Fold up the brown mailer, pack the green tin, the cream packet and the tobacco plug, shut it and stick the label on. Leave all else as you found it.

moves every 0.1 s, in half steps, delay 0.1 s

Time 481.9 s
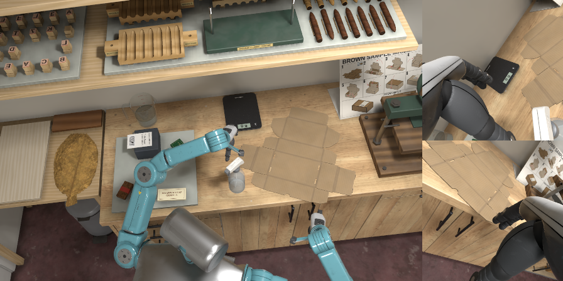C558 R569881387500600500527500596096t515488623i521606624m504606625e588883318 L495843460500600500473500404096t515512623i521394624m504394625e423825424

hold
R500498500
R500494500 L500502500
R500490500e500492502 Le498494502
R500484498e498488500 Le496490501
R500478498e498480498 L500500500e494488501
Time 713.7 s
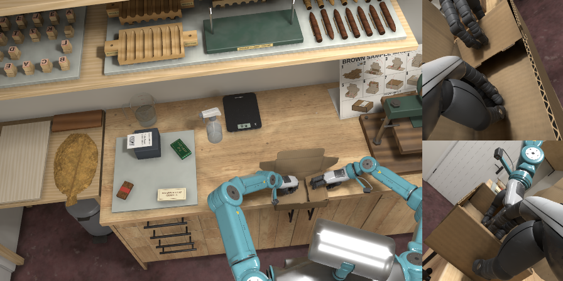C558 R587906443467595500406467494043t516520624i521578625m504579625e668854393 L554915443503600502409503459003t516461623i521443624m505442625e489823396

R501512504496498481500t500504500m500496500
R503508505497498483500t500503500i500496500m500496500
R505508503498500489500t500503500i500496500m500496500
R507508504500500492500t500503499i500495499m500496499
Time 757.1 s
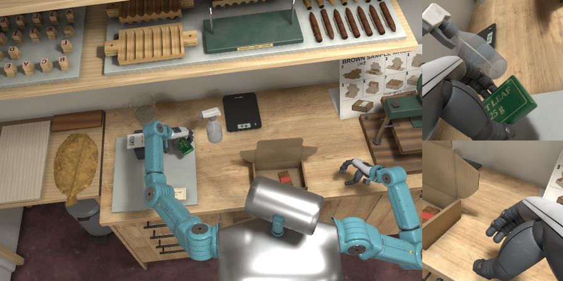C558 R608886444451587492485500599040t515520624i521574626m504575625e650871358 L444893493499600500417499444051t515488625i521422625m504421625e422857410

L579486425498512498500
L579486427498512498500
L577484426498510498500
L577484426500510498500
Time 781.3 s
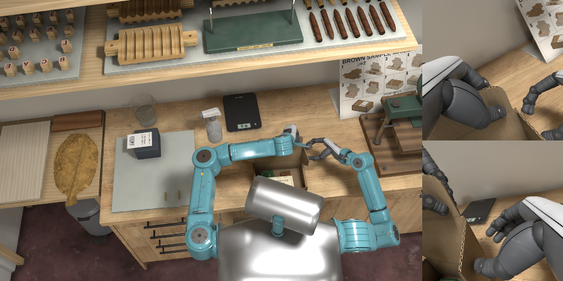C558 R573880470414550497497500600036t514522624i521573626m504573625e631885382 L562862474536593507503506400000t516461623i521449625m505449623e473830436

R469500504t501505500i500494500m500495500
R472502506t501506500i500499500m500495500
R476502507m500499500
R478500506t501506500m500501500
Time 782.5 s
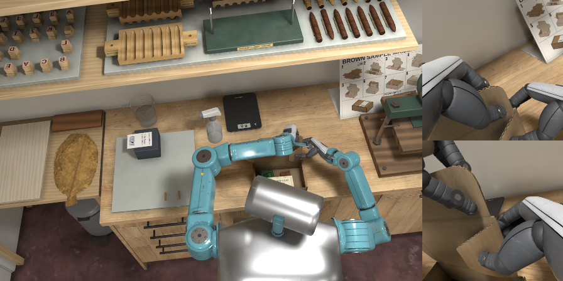C558 R562880472413550497496500600016t514533623i521563624m504564625e626887387 L562862474536593507504506400000t516461623i521449626m505448624e473830436

Rt502505499i500498500m500498500
Rt502506499i500497500m500498500
Rt502507498i500496499m500497499
R500500502t502507498i500496499m500497499
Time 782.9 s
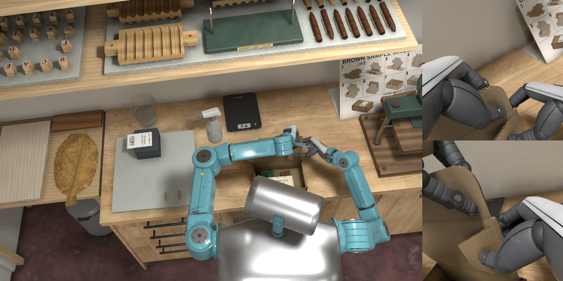C558 R562880472413550497496500600011t515535623i521560625m504562625e626887387 L562862474536593507504506400000t516461623i521449626m505448624e473830436

Rt501508498i500496499 L500500502500500500500
Rt501508498i500496499m500498500
Rt501508498i499495499m500498500
Rt501508497i499493498m500496499
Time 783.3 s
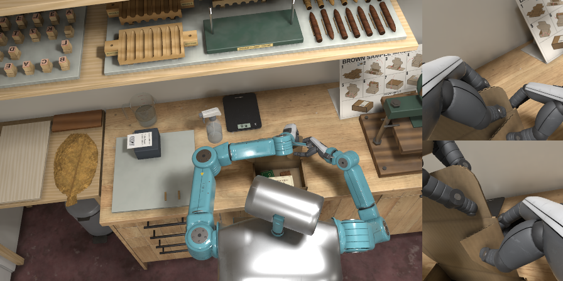C558 R561880473413550497496500600005t515539622i521558624m504559624e626887387 L561862474536593507504506400000t516461624i521449626m505448624e473830436

Rt501509497i499492497m500496499
Rt501510497i500491497m501495499 L500504500
R502502498t502511496 L502512500500500502500
Rt502513495i500490496m500495498 L502518498498500502500t503476489i498522489
Rt502514495i499489496m500494498
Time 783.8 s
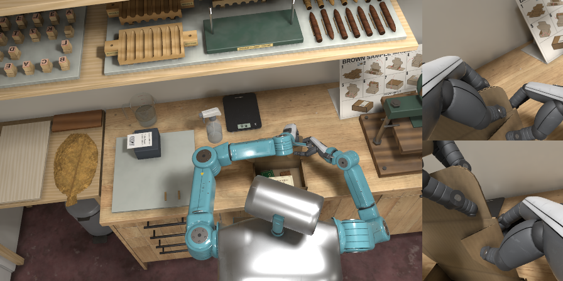C558 R562880473413550497497500600002t515540622i521557624m504558625e626887387 L562862474536593507504506400000t516461624i521450626m505449624e473830436

Rt502515494i499488495m500493497 L500518500
Rt502516494 L502518502
Rt502517493i499487495m500492497
Rt502518493i499486495
Rt502518492m501492496
Rm501492496
Rt501508497i500494498m500496499
Rt500499500i500501500m499500500
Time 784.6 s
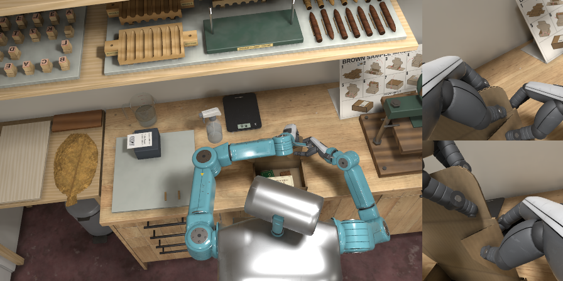C558 R562880472413550497497500600003t515540623i520557625m504558625e626887387 L562862474536593507504506400000t516461624i521450625m505449624e473830436

Rt500499500i500501500m499501500
Rt500498500i500502500m500502500
Rt500498500i500502500m500502500 Lm499504499
Rt500497500i500503500m500504500
Rt500488501i500511500m500510500
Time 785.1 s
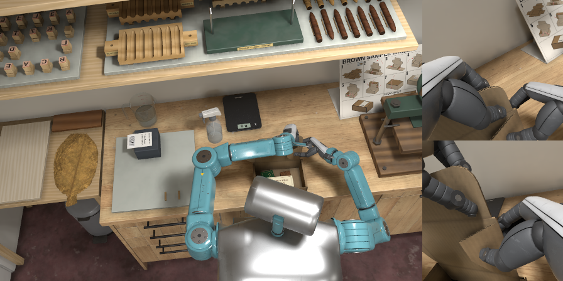C558 R562880472413550497496500600009t514536623i520561625m503561625e626887387 L562862474536593507504506400000t516461624i521450625m504449624e473830436

Rt501480500i500516500m501514500
Rt501479500i500511500
Rt501483499i501505500
hold
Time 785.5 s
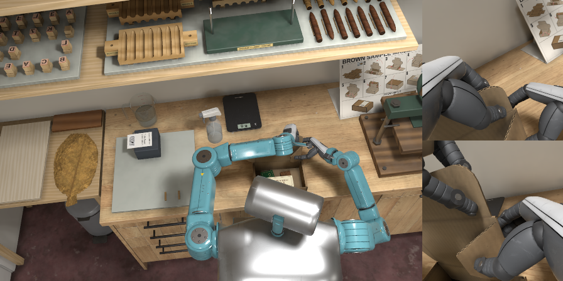C558 R562880472414550497496500600046t515514624i521575625m504575625e626887387 L562862474536593507504506400000t516461624i521450625m504449624e473830436

Rt501495500
Rt501499500
R501500504500498500500t501502501
R505500503t501504501
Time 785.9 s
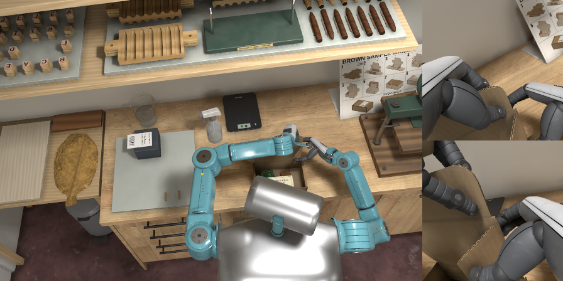C558 R562880472413550497496500600051t515509623i521575625m504575625e626887387 L562862474536593507504506400000t516461624i521450625m504449624e473830436

R514502503t501506501
R520502500t500507501 Lt502476489m501503498
R527500500t500507500 Lt501478491i498520490
R533500499t500506500 L502514500t500490496i499509496m500501499
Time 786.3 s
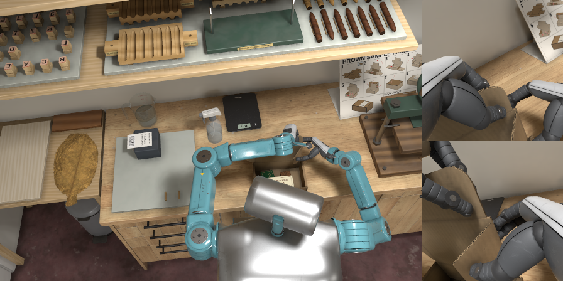C558 R564880472413550496495500600045t516515625i521575625m504575625e628886386 L562862474536593507504506400000t516461624i521450625m504449624e473830436

R537502500t500505500 L502510500t500501500i499500500m499500500
R543502501t499502500 L502506500t500501500i500499500m499499500
R551500501t499500500 L500500500t500501500i500498500m500498500
R559500500 L497490503t500501500i500498500m500497500
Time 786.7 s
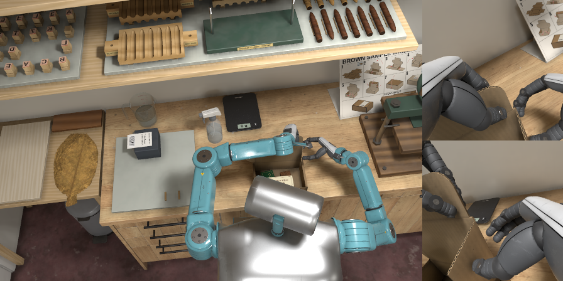C558 R573880472414550496496500600041t515520625i521575625m504575625e632884384 L562862474536593506504505400001t516464624i521448626m503448624e473830436

R564500499t500499500 L494480507t500503500i500496500m500496500
R552492495500500498500 L487464514t500510500i500487500m500489501
R531478488501500494500 L477446520t500517500i500484500m500487501
R521456476503500486500 L465436521t500519500i500485500m501486501
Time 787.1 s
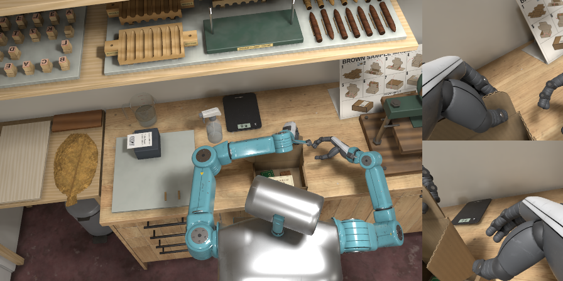C558 R585879471414551497496500600041t515519625i521575625m504575625e637881381 L560857476536593506504505400016t516471624i521440626m503440625e472827436

R524432464507502477500t500499500i500501500m500501500 L453436519500500498500t499510500e459466500
R523414458508502471500 L431452506500500492500t499502500e427484495
R513408456509502469500t500499500 L406472488499500484500t500497500e392510487
R475418466509504469500 L390488479498500479500t500495500e372528477
